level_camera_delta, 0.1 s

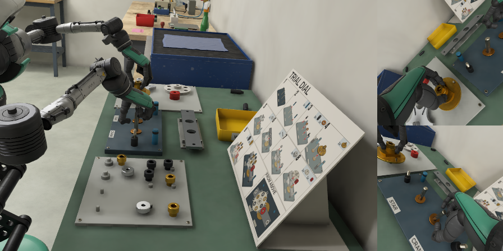R -117 466 1060, -3 99 14, 86 -5 51, 25, tips 16 19 107, 17 73 109, 6 44 65, -10 42 58, -22 41 52. L -148 434 1333, 0 100 0, -99 0 15, 19, tips 15 -29 124, 24 -64 125, 6 -63 125, -10 -42 56, -22 -42 51. Base. Camera 505, 3 40 92, 100 -9 0

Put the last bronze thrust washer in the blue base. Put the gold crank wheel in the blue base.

R501452489499500500498t501502499i500499499m500499507r500499506l500499504 L505469459500500500485t502474491i498514496m499513495r500500500l501500500 B500500500
